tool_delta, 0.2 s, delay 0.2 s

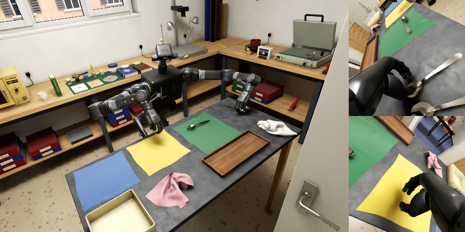R -162 741 1011, -5 100 7, 59 9 -80, 26, tips 15 26 124, 23 67 125, 6 67 125, -10 40 66, -21 39 60. L 407 793 1265, 0 100 0, 77 0 64, 25, tips 15 -27 125, 24 -67 126, 7 -66 125, -10 -40 66, -22 -39 59. Base. Camera 823, -4 54 84, 100 8 0

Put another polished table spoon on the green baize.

R500500500500500500501i501500500m500500500r500500500l500500499 L498506503500500491499t500499500i500500500m500500500r500500500l500500500 B500500500
